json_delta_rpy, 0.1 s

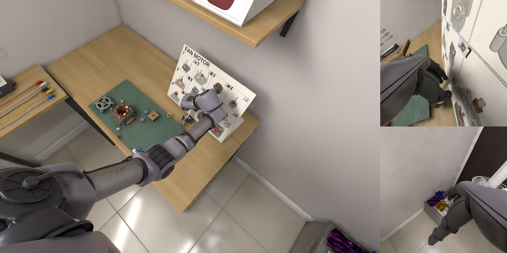R 403 -362 247, 31 13 -94, 38 -92 0, 96, tips 15 -12 123, 26 105 124, 5 106 125, -16 106 122, -40 102 103. L 576 376 71, 8 1 -100, 10 -100 0, 28, tips 15 -26 125, 22 -69 125, 5 -68 125, -11 -40 66, -27 -38 60. Base. Head 43 63. Camera 206 43 833, 33 31 -89, 68 -73 0

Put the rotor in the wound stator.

{"left": {"grip": 0.23, "thumb": {"thumb_x": 0.0, "thumb_y": -3.1, "thumb_z": 0.0}, "index": {"index_x": 0.0, "index_y": 2.6, "index_z": 0.0}, "middle": {"middle_x": 0.0, "middle_y": 3.2, "middle_z": -0.1}}}
